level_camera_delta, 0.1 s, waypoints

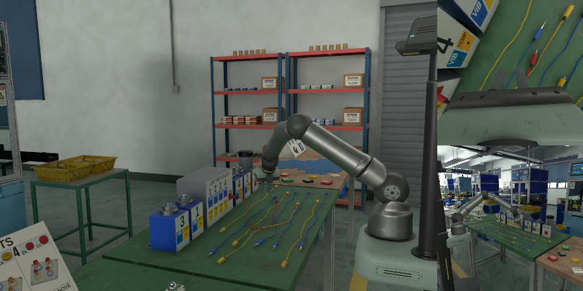R 213 509 1866, -8 91 41, 98 0 19, 24. Base. Camera 587, 0 15 99, 100 3 0

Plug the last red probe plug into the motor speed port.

R523506514500517499500 B500500500
